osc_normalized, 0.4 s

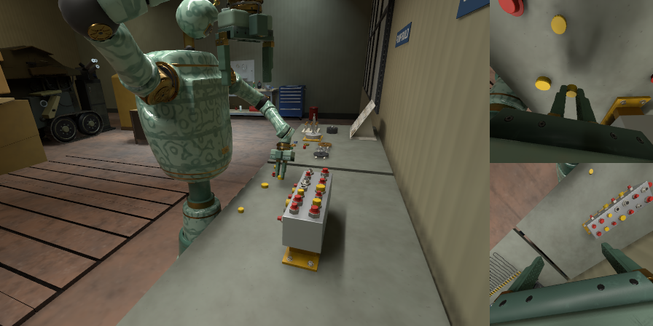R 382 -332 1383, 0 0 -100, 42 91 0, 110. L 313 224 922, -2 -40 -92, 96 -26 10, 19. Base. Camera 588 -859 1395, -36 87 -34, 93 37 -4

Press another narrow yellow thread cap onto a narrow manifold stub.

[0.000, 0.000, 0.000, 0.000, 0.000, 0.000, -1.00, 0.214, -0.240, 0.333, 0.007, -0.441, 0.001, 1.00, 0.000, 0.000, 0.000]
